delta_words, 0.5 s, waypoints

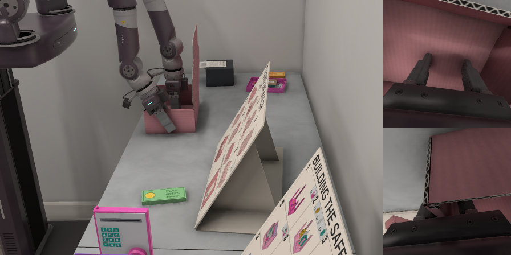R -101 637 1409, 49 87 -5, 6 2 100, 36. L -90 651 1565, 0 100 0, 6 0 100, 61. Base. Camera 666, -2 42 91, 100 5 0

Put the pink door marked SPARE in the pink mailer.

R right 3 up 47 near 1 tipaway 7 tipleft 9 close 1 L left 1 down 3 away 1 tipaway 0 open 1 B500500500
